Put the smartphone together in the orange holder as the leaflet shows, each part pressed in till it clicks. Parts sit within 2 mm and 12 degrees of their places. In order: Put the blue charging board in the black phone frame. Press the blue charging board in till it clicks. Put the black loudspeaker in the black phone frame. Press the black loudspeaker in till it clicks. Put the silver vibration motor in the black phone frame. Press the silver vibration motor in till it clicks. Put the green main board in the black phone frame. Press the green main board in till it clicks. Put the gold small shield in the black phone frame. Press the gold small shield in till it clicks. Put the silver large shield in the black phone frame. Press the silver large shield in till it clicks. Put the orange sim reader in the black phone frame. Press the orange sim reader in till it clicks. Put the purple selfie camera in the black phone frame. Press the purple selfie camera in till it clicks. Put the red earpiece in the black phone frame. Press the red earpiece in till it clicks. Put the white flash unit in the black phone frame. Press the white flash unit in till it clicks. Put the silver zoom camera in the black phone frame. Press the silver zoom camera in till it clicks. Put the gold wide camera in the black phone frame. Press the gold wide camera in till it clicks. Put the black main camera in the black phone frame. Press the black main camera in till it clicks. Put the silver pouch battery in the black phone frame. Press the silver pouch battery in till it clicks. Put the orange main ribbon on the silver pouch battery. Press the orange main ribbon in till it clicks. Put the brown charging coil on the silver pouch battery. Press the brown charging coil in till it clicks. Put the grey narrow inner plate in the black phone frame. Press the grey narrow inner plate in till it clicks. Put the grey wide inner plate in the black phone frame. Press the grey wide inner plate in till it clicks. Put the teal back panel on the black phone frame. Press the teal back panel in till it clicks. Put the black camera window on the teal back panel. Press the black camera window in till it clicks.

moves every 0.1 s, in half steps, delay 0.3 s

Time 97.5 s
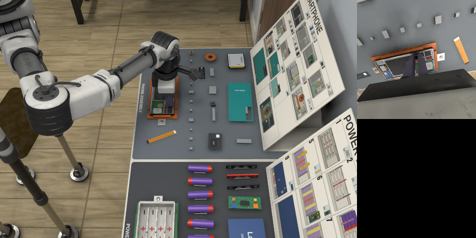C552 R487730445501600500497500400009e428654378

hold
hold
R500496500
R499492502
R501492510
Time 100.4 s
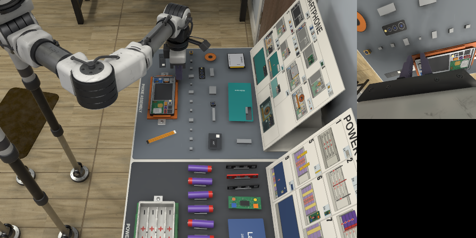C552 R495727475500600500497500400020e452654397

R524502577e538508570
R517506551e523504546
R510510525e513506528
R505508510
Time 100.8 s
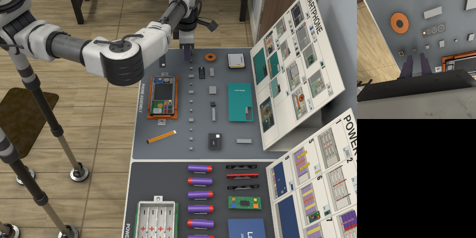C552 R502727496500600500498500400020e465656415

hold
hold
hold
hold
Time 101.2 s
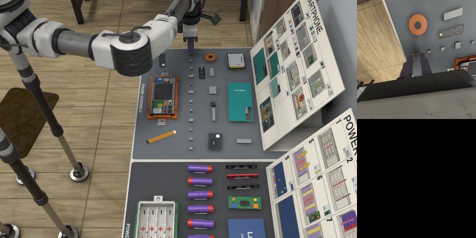C552 R505728504500600500498500400020e469657422

R498504499
R497508501
R499512502
R502510501
R501508498
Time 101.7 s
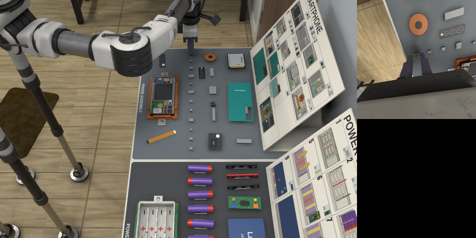C552 R504729504500600500498500400020e469657422

hold
R500502500
R500500500500502500489
hold
